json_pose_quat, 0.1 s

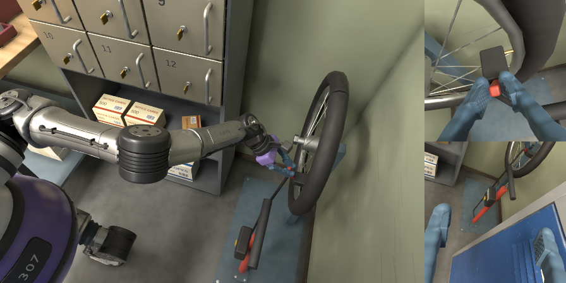R 400 -71 892, 31 79 -53, 94 -19 28, 100. L 682 480 761, 75 0 -66, 0 -100 0, 11. Camera 590 16 1492, -18 54 -82, 95 32 0
{"right": {"position": [0.400, -0.071, 0.892], "rotation": [0.203, -0.632, -0.605, -0.440], "gripper": 0.100}, "left": {"position": [0.682, 0.480, 0.761], "rotation": [0.001, 0.910, 0.000, 0.414], "gripper": 0.011}}

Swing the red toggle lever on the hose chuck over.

{"right": {"position": [0.401, -0.071, 0.892]}, "left": {"position": [0.703, 0.481, 0.767], "rotation": [0.000, 0.906, 0.000, 0.422], "gripper": 0.000}}
